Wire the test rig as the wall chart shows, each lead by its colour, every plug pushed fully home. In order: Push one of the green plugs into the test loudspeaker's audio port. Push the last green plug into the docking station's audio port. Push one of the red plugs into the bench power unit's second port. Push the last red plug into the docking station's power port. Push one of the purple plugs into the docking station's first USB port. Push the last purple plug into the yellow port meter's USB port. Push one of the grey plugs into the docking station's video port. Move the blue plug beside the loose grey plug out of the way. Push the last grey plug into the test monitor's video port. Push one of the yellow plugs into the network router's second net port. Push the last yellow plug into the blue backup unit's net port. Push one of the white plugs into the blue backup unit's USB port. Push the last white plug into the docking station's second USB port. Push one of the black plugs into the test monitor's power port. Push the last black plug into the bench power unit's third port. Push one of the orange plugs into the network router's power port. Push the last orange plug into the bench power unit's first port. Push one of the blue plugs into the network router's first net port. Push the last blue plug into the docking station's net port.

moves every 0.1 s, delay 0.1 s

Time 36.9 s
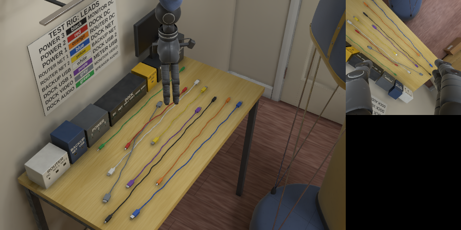C544 R501752552500600500510500401152t500408677i515590678m485590678e516629652

R501499499
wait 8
Rt500501500i500499500m500499500
R502498499t500509500i500491500m500491500
R502497499t500512500i500488500m500488500
Rt500511499i500489499m500489499
Rt500508499i500490499m500490499
Rt500506500i500489500m500489500
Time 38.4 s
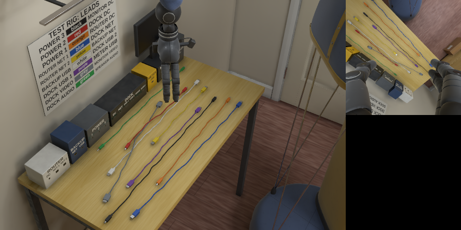C544 R501752552500600500510500401135t500420677i515578678m485578678e516629652

Rt500506500i500488500m500488500
Rt500506500i500488500m500488500
Rt500507500i500488500m500488500
R502498498t500508500i500488500m500488500
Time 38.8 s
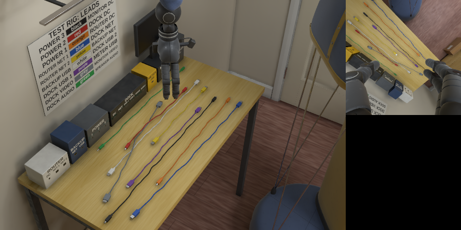C544 R501752552500600500510500401113t500428677i515564678m485564678e516629652

R503497498t500509500i500488500m500488500
Rt500509500i500488497m500488497
Rt500509500i500488492m500488492
Rt500509500i500487486m500487486
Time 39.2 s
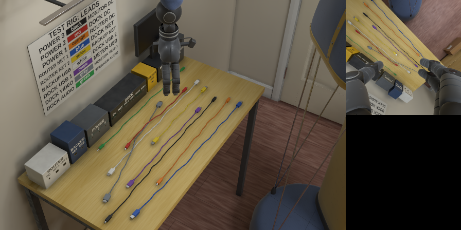C544 R501751552500600500510500401088t500438677i515549677m485549677e516629652

Rt500510500i500488486m500488486
Rt500510497i500489490m500489490
Rt500512490i500490495m500490495
Rt500512485i500491498m500491498
